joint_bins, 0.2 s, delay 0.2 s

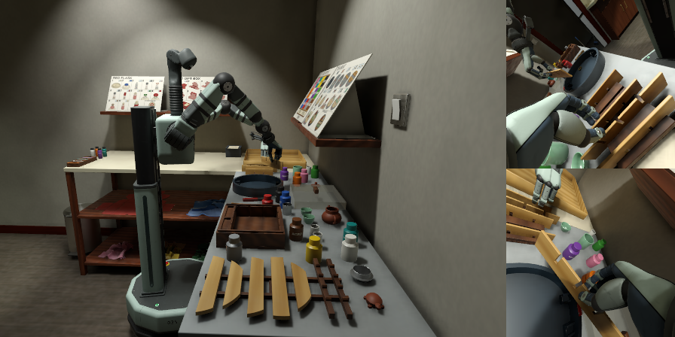R joints 144 5 25 106 10 -8 -17, 531 -60 948, -7 0 -100, 90 42 -6, 0, tips 14 34 104, 17 48 104, 3 46 102, -9 34 56. L joints 118 32 28 72 11 -64 -119, 541 229 887, 1 -1 -100, 19 98 -1, 14, tips 13 -26 105, 20 -53 106, 5 -53 106, -8 -34 56. Torso joints 669. Base. Camera 174 -1518 1282, 17 96 -25, 99 -17 1

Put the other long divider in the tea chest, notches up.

128 128 128 128 128 128 128 0 128 128 128 128 128 128 128 128 128 128 128 128 122 129 127 129 125 133 126 44 128 128 128 128 128 128 128 128 128 128 128 128 128 128 128 128
